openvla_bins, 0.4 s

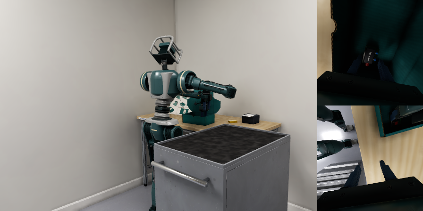R 414 25 2196, 4 99 17, 69 -15 71, 55. L 430 118 2409, 3 99 14, 67 -12 74, 47. Base. Camera 533, -3 -99 -14

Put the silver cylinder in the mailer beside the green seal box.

128 128 128 128 128 128 129 122 81 124 128 128 127 123 128 128 128
